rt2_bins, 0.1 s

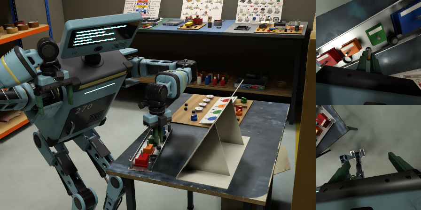R 342 -323 278, 0 0 -100, 0 -100 0, 110. L 497 35 50, 0 1 -100, 20 98 1, 11. Base. Camera 1480 -999 776, -64 67 -37, 74 67 -4

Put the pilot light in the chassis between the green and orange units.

0 128 128 128 128 128 128 0 128 128 126 128 128 128 255 128 128 128
